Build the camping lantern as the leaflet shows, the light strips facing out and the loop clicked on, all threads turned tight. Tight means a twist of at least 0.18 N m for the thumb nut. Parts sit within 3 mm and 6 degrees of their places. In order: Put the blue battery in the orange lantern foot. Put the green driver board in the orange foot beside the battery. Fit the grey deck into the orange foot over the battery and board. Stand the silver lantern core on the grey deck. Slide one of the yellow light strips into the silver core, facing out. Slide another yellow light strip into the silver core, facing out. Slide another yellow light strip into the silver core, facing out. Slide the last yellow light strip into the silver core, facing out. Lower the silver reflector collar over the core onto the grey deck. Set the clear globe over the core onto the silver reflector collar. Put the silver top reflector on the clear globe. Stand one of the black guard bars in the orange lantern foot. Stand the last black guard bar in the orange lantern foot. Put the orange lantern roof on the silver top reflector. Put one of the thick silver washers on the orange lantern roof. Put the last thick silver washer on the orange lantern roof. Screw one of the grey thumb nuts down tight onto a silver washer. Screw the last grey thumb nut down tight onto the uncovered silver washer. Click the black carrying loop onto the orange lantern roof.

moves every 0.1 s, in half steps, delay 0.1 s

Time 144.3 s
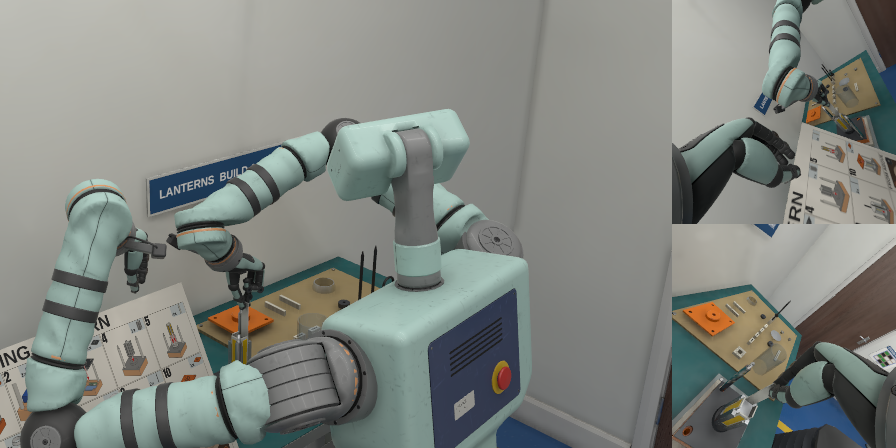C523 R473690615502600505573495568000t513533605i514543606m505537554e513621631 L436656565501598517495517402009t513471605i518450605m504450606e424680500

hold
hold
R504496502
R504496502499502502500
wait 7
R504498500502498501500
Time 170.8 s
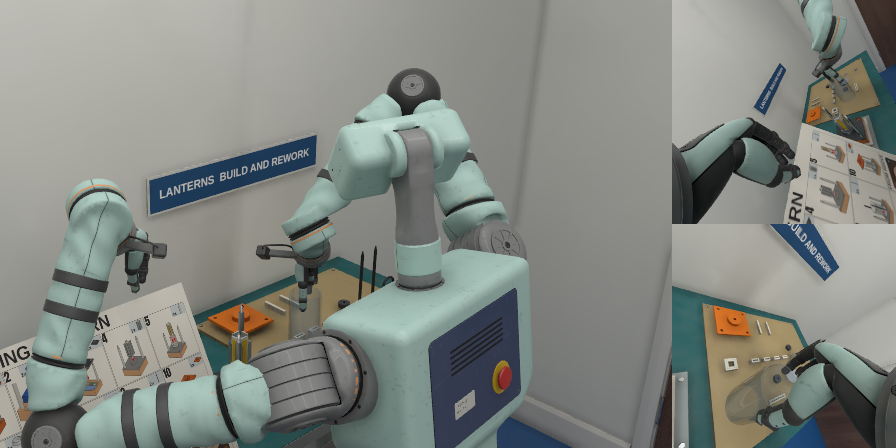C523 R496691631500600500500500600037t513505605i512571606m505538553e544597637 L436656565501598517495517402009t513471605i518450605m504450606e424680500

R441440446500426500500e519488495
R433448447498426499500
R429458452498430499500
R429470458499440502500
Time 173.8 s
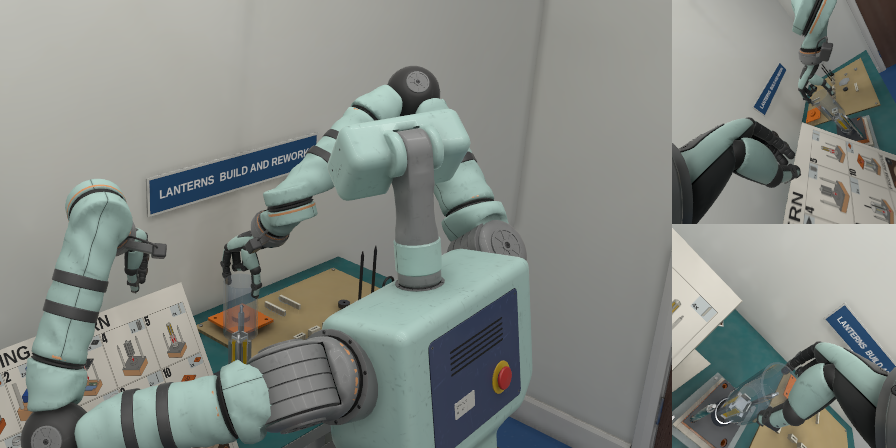C523 R470681614498600499427499568037t512505605i512571606m505538553e541599637 L436656565501598517495517402009t513471605i518450605m504450606e424680500

R504516500
R504526502
R502534501
R503538499
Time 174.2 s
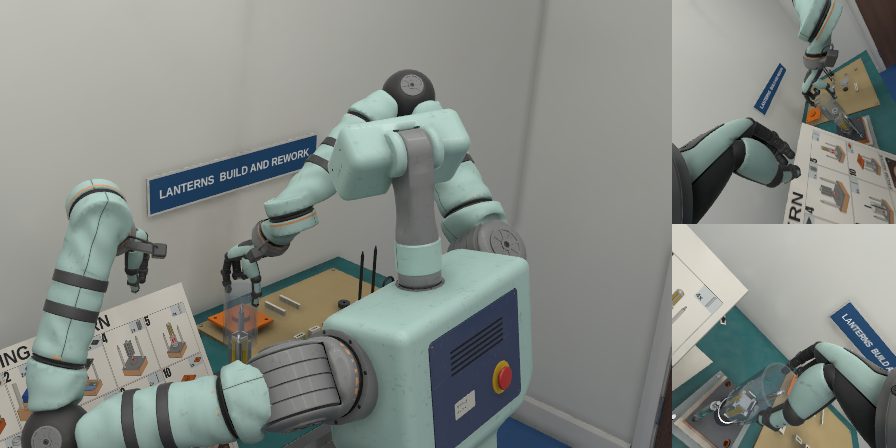C523 R470686614498600499426499568037t512505605i512571606m505538553e539601638 L436656565501598517495517402009t513471605i518450605m504450606e424680500

R503538499
R503538499
R504536500
R504538500
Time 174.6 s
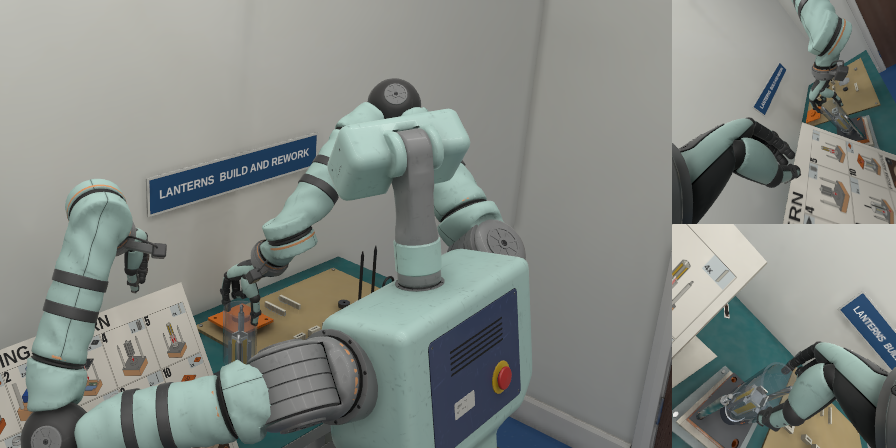C523 R471696614498600499426499568037t512505605i512571606m505538553e532606639 L436656565501598517495517402009t513471605i518450605m504450606e424680500

R502534501
R502528501
R504522500
R504514500
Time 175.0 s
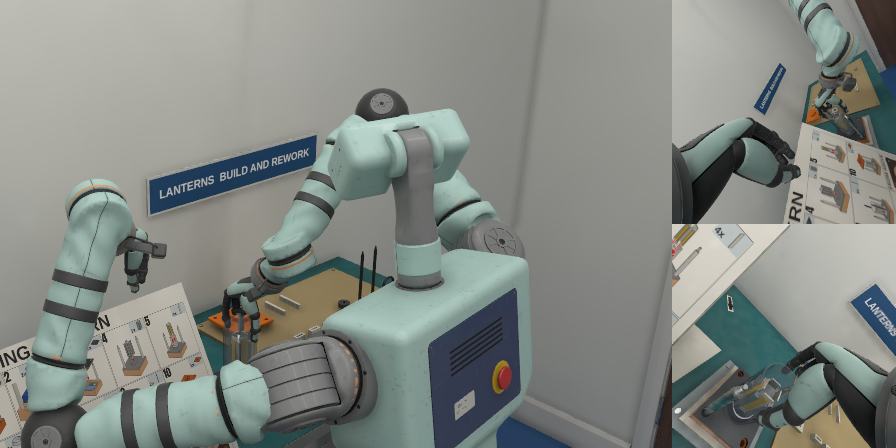C523 R470703614498600499426499568037t512505605i512571606m505538553e528610639 L436656565501599517495517402009t513471605i518450605m504450606e424680500

hold
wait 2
Rt501507500i501494500
R502498501499502502500t500499500i500499500
Ri500501500
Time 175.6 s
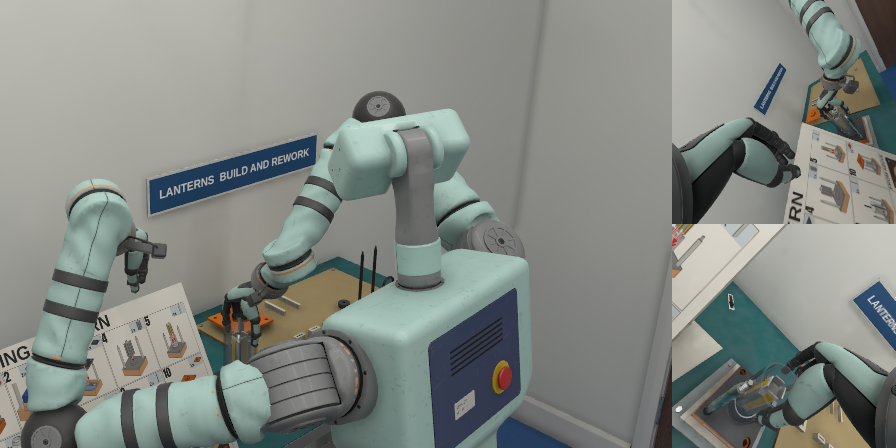C523 R470704614497600498427499568038t512504605i513571606m505538553e527611639 L436656565501598517495517402009t513471605i518450605m504450606e424680500

R503494499500498500500t500499500i500501500
R503480499t500498500i500502500
R504466502t500497500i500503500
R509456508t500494500i500508500m500499503
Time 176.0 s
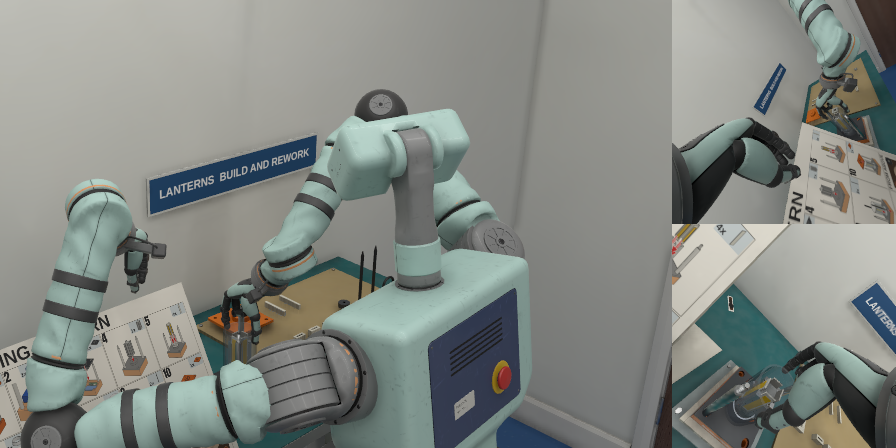C523 R470701614497600498426499567042t512501604i513574606m505538553e530609639 L436657565501598517495517402009t513471605i518450605m504450606e424680500

R517454516500502500500t501496500m500499506
R527462527500508500500m500499506
R537472536500516500500m500500505e540480509
R546482546500526500500m500500504
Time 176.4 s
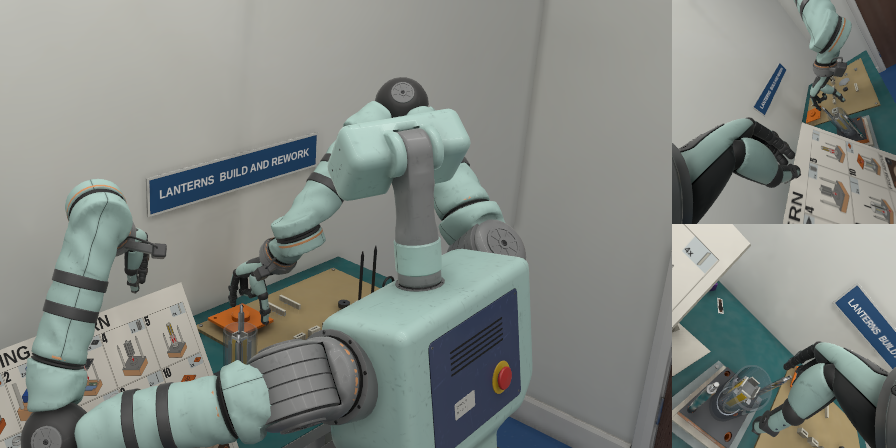C523 R476693619497600498431499572049t512497604i513581606m505536560e539604641 L436656565501598517495517402009t513471605i518450605m504450606e424680500

R554488556501534498500
R563498566501540498500
R570506574501546498500
R574514576501546498500
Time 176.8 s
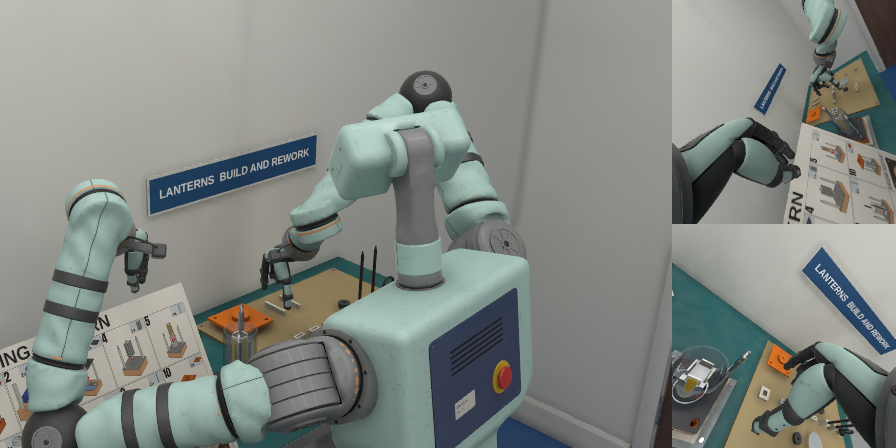C523 R489693634497600499455500589049t513497604i513581606m505536562e550603646 L436656565501598517495517402009t513471605i518450605m504450606e424680500

R575520574503546499500
R573526573503546497500e539530536
R571532572502544496500e545546548
R569536571501544498500e546550546
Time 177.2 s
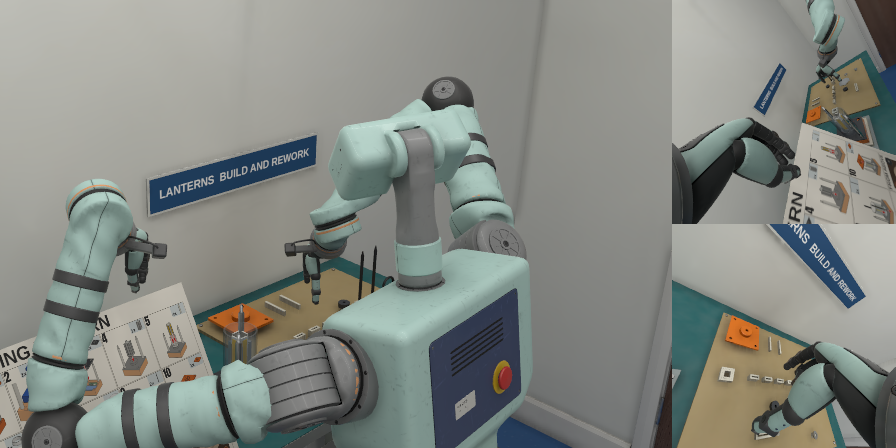C523 R504699650498600500487500599049t513497604i513581606m505536562e560609655 L436657565501598517495517402009t513471605i518450605m504450606e424680500

R570540570501544498500e542548538
R569546567501542498500e543554536
R565550565501542498500e543562536
R561554566501540498500
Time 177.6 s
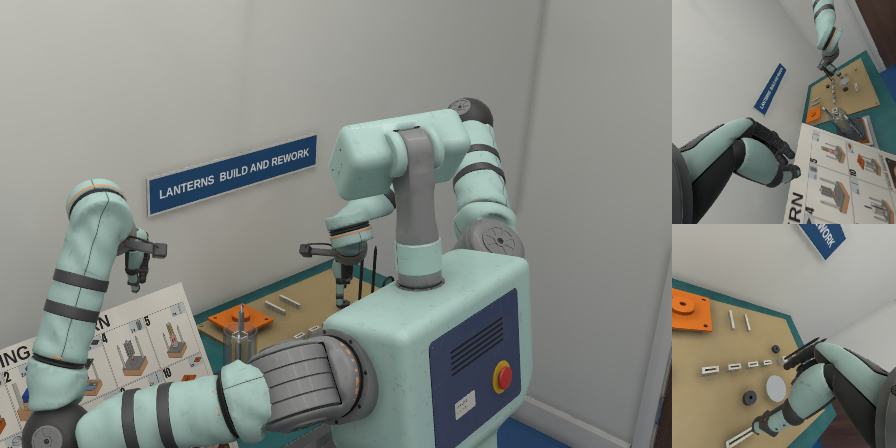C523 R519709665499600500519500598049t513497604i513581606m505536562e571621663 L436656565501598517495517402009t513471605i518450605m504450606e424680500

R558558562501538498500e524550521
R549560554501534498500e515550520
R536558542502528501500
R522544525502516501500
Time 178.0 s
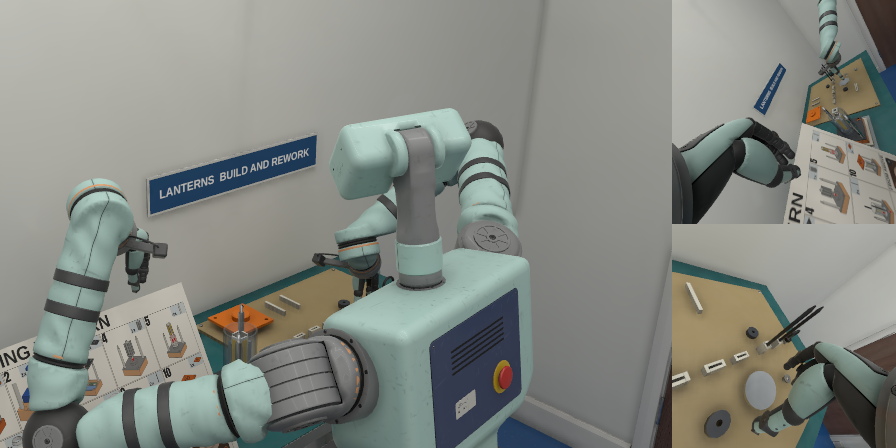C523 R529721676500600500542500591049t513497604i513581606m505536562e575630666 L436656565501599517495517402009t513471605i518450605m504450606e424680500

R510530511
R503518503
R501510498
hold
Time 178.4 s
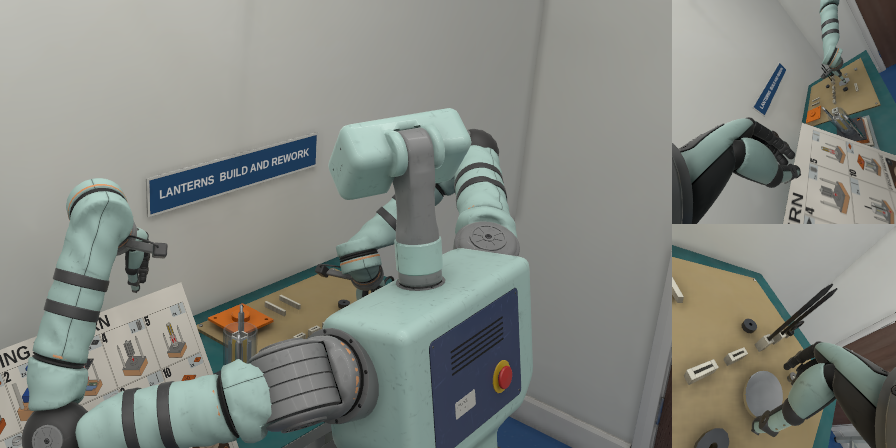C523 R531728679500600500546500589049t513497604i513581606m505536562e574635668 L436656565501599517495517402009t513471605i518450605m504450606e424680500

R501498498
hold
R503498499500502500500
hold
R501496498
hold
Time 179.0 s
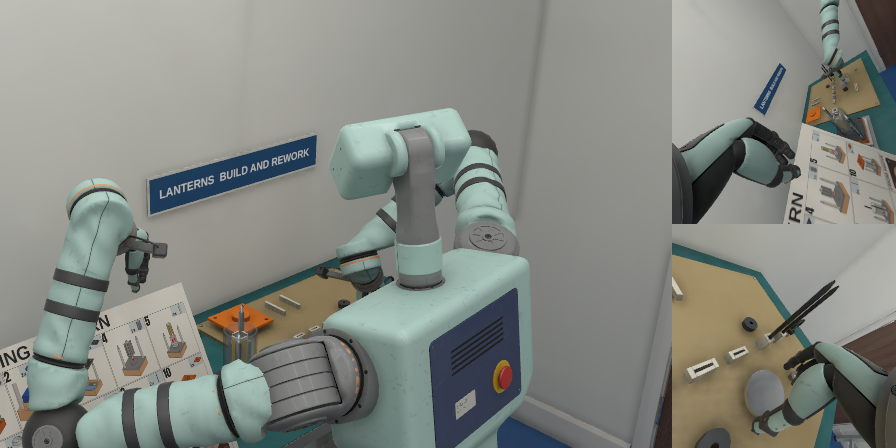C523 R531729679500600500547500588049t513497604i513581606m505536562e574635668 L436656565501599517495517402009t513471605i518450605m504450606e424680500

hold
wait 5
R499508497
R499518497500498500500
R501520498
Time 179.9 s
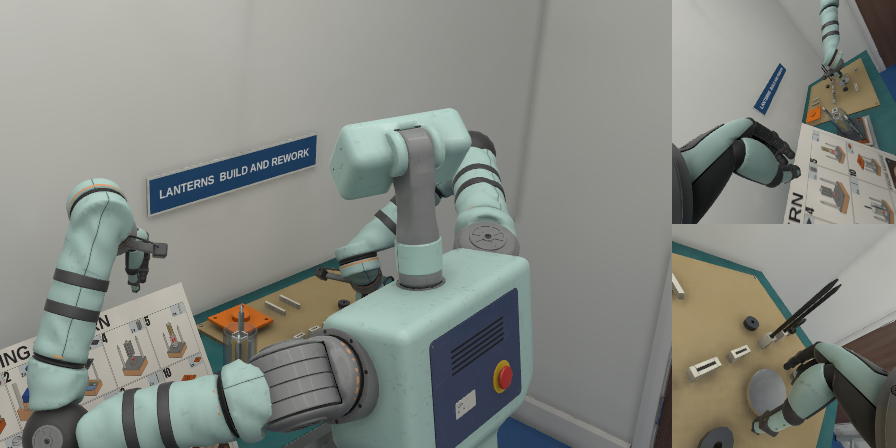C523 R530731679500600500546500589049t513497604i513581606m505536562e572636668 L436656565501599517495517402009t513471605i518450605m504450606e424680500

R501514498
R501510498
R501504498
R501500498
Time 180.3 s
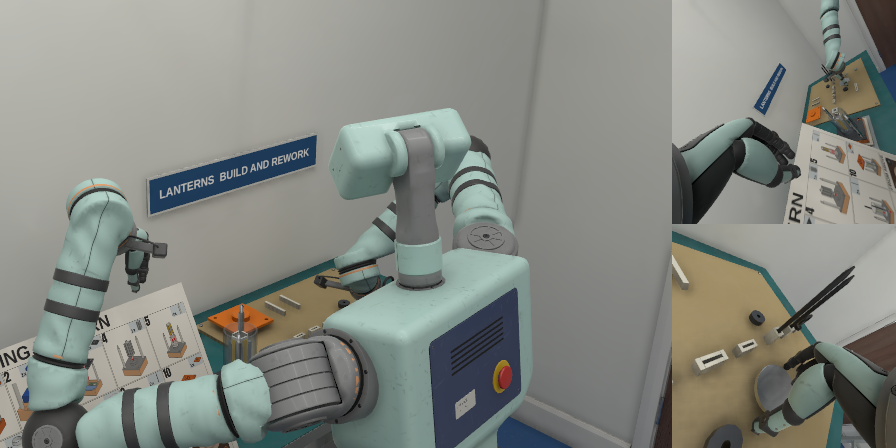C523 R530734679500600500546500589049t513497604i513581606m505536562e571638669 L436656565501599517495517402009t513471605i518450605m504450606e424680500

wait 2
Rt500503500i500499500
Rt500505500i500496500
Rt500505500
Rt500505500i500497500
Rt500504500i500497500
Rt500504500i500497500
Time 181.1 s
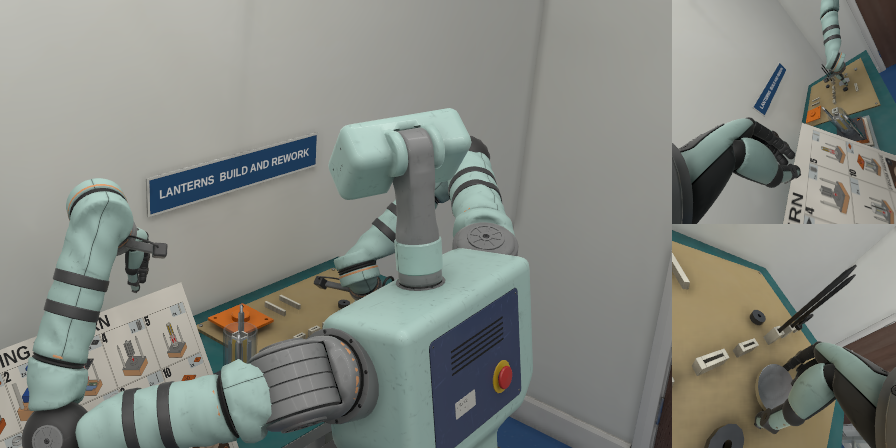C523 R530734679500600500546500589039t513504604i513576606m505536562e571638669 L436656565501599517495517402009t513471605i518450605m504450606e424680500

Rt500504500i500497500
Rt500499500i500501500
Rt500504500i500496500m500500499
Rt501510500i501490500m500500497
Rt501514500i501487500
Rm500500497
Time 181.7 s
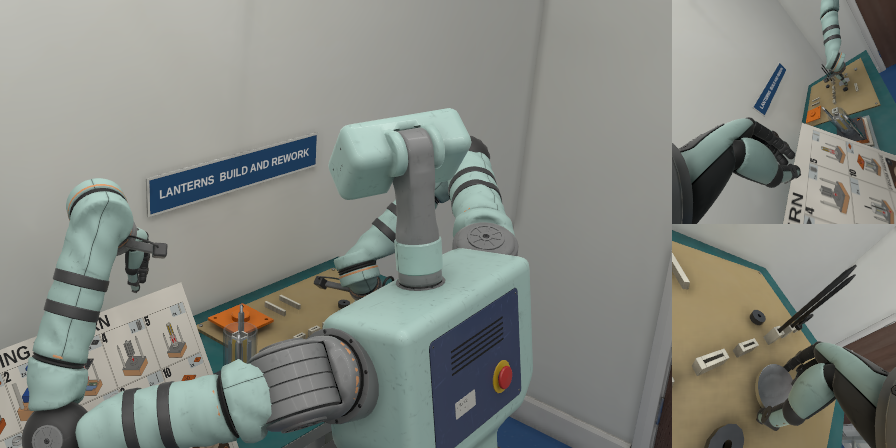C523 R530734679500600500546500589036t513506605i513574606m505536560e571638669 L436656565501599517495517402009t513471605i518450605m504450606e424680500

Rt500514499i500486499m500500497
hold
Rm500500497
R503496499
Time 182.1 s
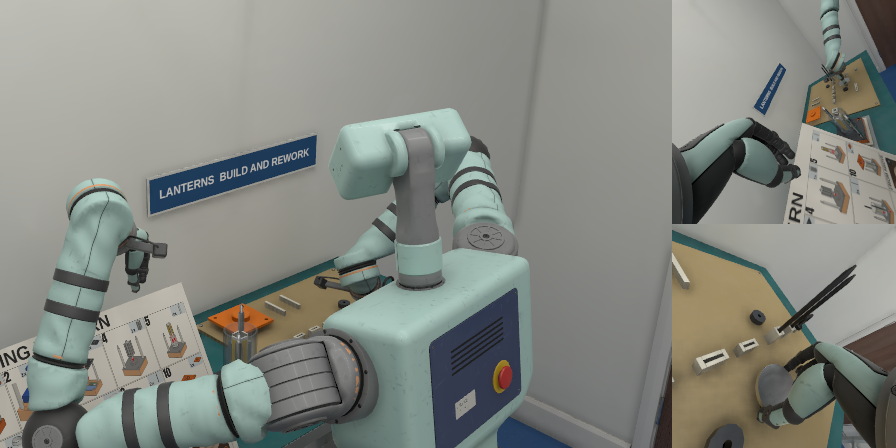C523 R530734679500600500546500589036t513507605i512573605m505537557e571638669 L436656565501599517495517402009t513471605i518450605m504450606e424680500

R503490499
R501482498i502487500m500500498
R499472493
R496462485500498500500
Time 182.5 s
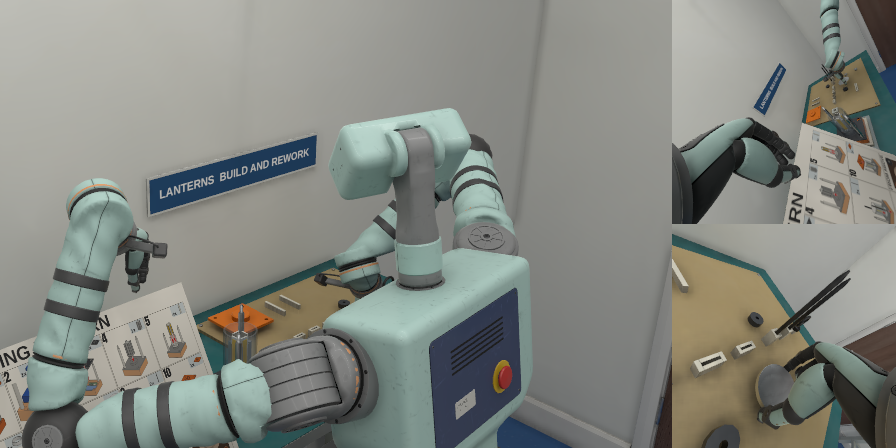C523 R530731678500600500546500589036t513507605i513574605m505537554e572636668 L436656565501599517495517402009t513471605i518450605m504450606e424680500

R482448471500486500500m500501499
R469438456500474500500
R457436442500470500500
R450438435500468500500
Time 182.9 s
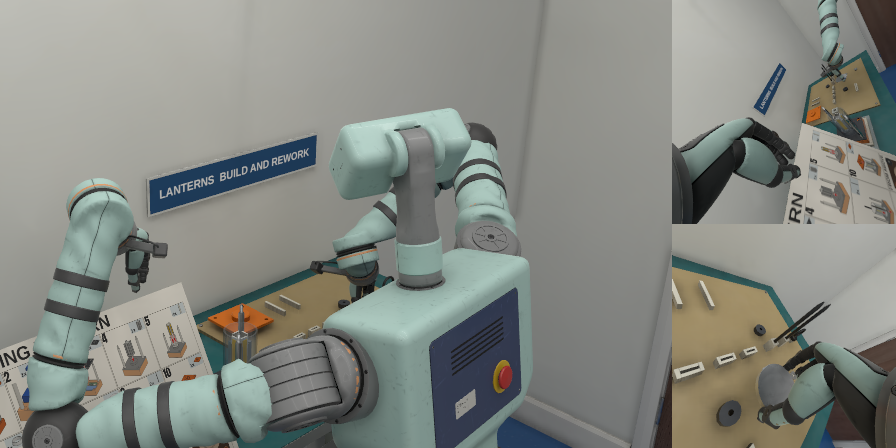C523 R524719669500600500531500595036t512507605i513574606m505537553e571629666 L436656565501599517495517402009t513471605i518450605m504450606e424680500

R446442433500466500500
R444446432500466500500
R441450431500466500500
R439454430498466499500
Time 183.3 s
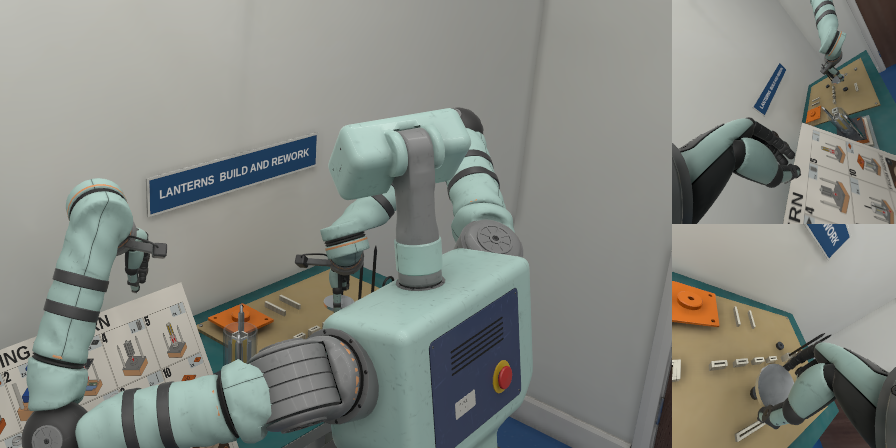C523 R511707654500600501505499600036t512507605i513574606m505538553e562622662 L436656565501599517495517402009t513471605i518450605m504450606e424680500

R439456430498464499500
R439458430499464502500
R437460429499464502500
R436462431498462499500
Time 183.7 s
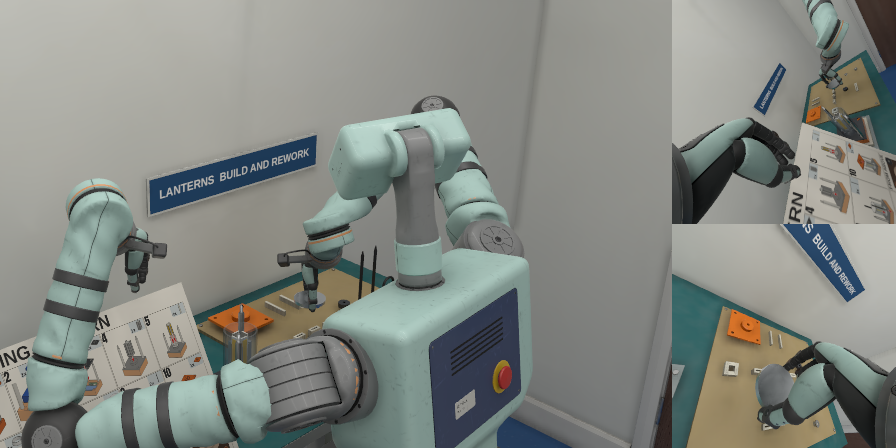C523 R497698639500600501478499597036t512507605i513574606m505538553e550616656 L436656565501599517495517402009t513471605i518450605m504450606e424680500

R434464430498460499500
R433468429499458502500t502513499i500486499m500500499
R434474430499456502500
R435482435499456502500
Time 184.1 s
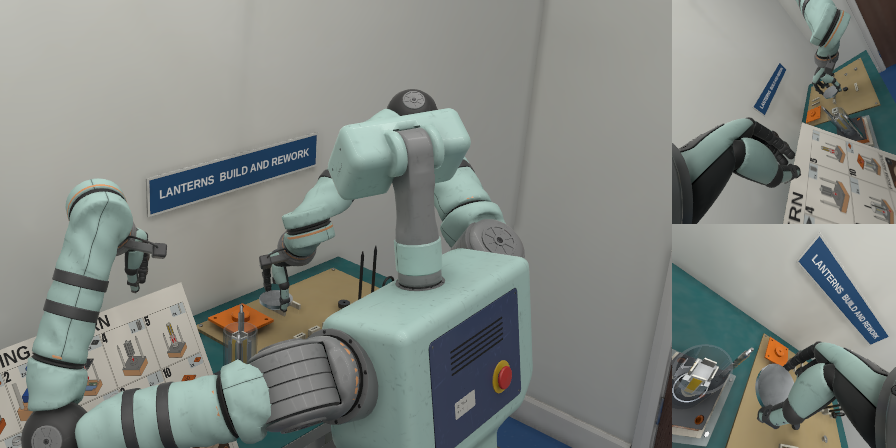C523 R482692623501600501448500585036t513507605i513573605m505538553e540612649 L436656565501599517495517402009t513471605i518450605m504450606e424680500

R443498445497458501500
R454514456497460501500
R472524475499474502500
R489524491
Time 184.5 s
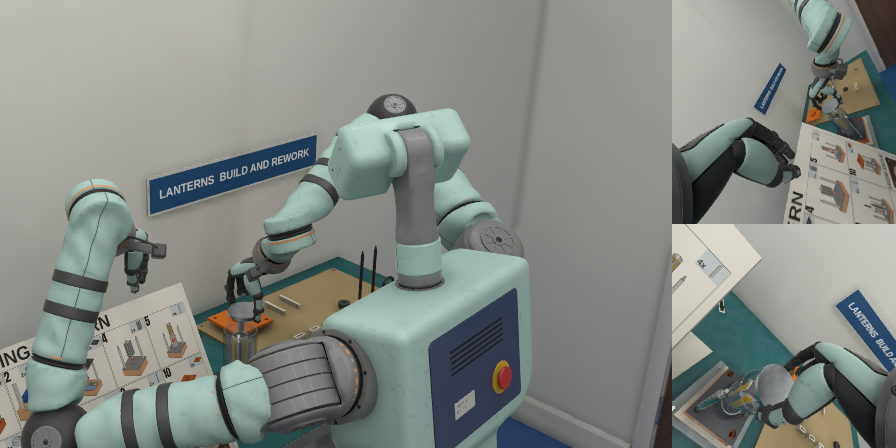C523 R471694613501600501427500568036t514507605i512573605m505537552e532615646 L436657565501599517495517402009t513471605i518450605m504450606e424680500

R498518499
R502512501499500502500t499514499
hold
hold
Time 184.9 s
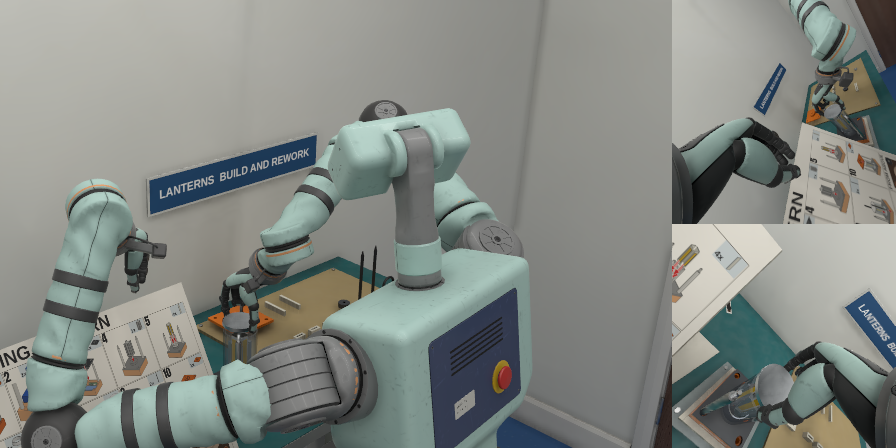C523 R470698613500600500427500568036t513507605i512573605m505537552e530617647 L436656565501598517495517402009t513471605i518450605m504450606e424680500

hold
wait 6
R504498502
hold
hold
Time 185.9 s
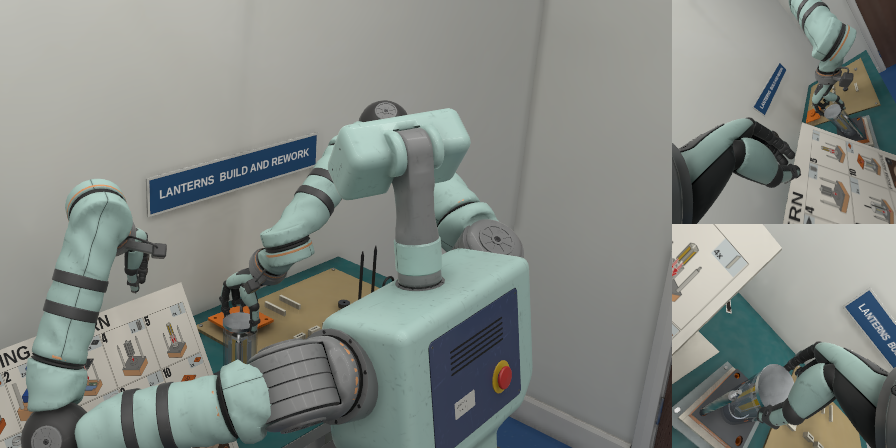C523 R471698613500600500427500568036t513507605i512573605m505537552e530617647 L436656565501598517495517402009t513471605i518450605m504450606e424680500

hold
R504500502498498499500
R504502502
R504506500
R503508499
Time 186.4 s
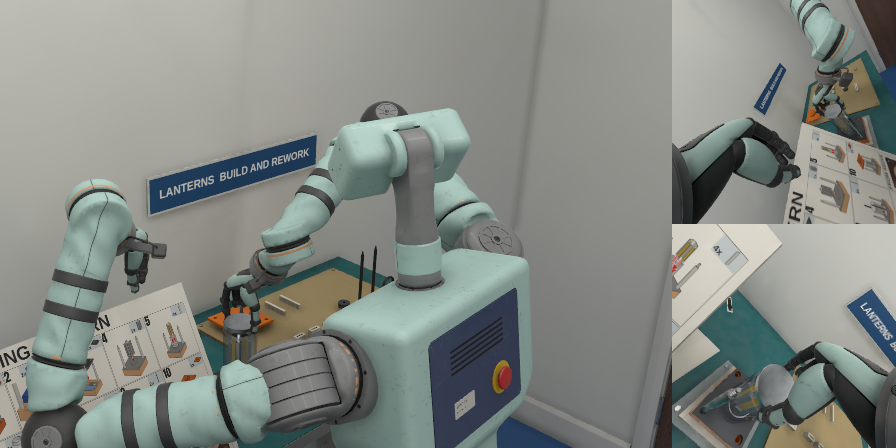C523 R471698613501600500426501567036t513507605i512573605m505537552e531618648 L436656565501598517495517402009t513471605i518450605m504450606e424680500

R503508499
R503506499
hold
hold
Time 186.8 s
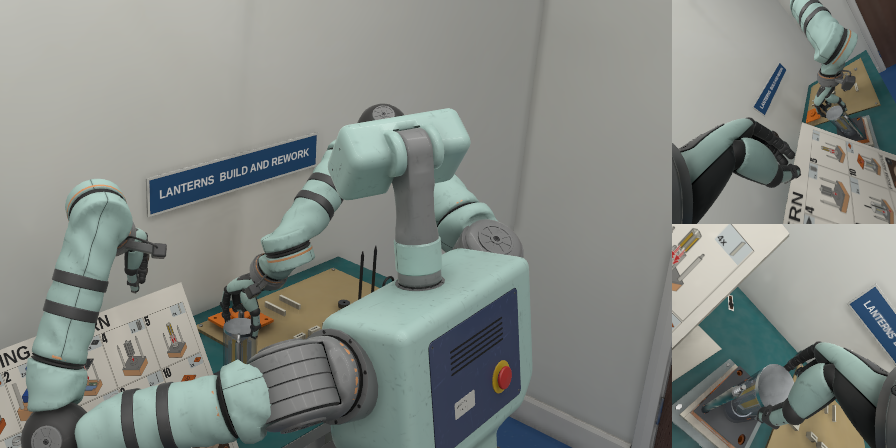C523 R471701613501600500426501567036t513507605i512573605m505537552e530619647 L436656565501598517495517402009t513471605i518450605m504450606e424680500

hold
R502498501500502500500t500507500i501493500
Rt500499500i500499500
Ri500501500
R504494500t500499500i500502500
